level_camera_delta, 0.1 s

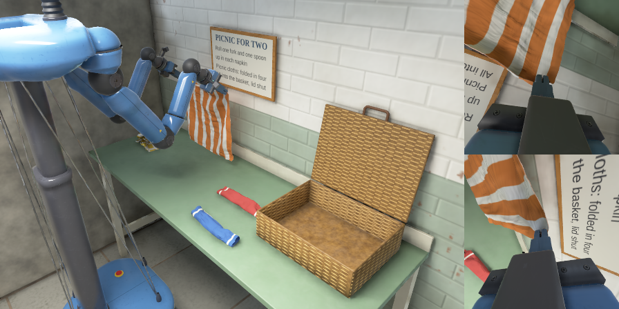R -54 525 1621, 57 65 51, 48 -76 43, 2. L -290 524 1886, 57 64 51, -75 17 64, 2. Base. Camera 1772, -1 47 88, 100 3 0

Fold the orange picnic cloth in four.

R503499501500500500501 L502499501500500500502
